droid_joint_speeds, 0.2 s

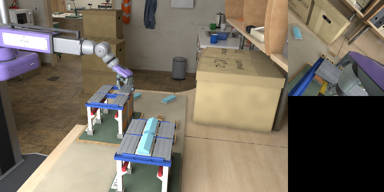R joints -3 87 126 3 -49 -4, 766 63 211, 1 1 -100, 99 11 1, 28, tips 14 13 122, 15 79 123, 7 33 70, -8 29 64, -17 31 56. Torso joints 695. Base. Camera 1198 -1077 673, -26 89 -38, 96 29 2

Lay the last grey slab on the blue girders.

[0.00, -0.05, 0.002, 0.00, 0.05, 0.00, 0.86, 0.000, 0.000, 0.000, 0.000, 0.000, 0.000, 0.000, 0.000, 0.000, 0.000, 0.000, 0.000, 0.000, 0.000, 0.000, 0.000, 0.000, 0.000, 0.00]
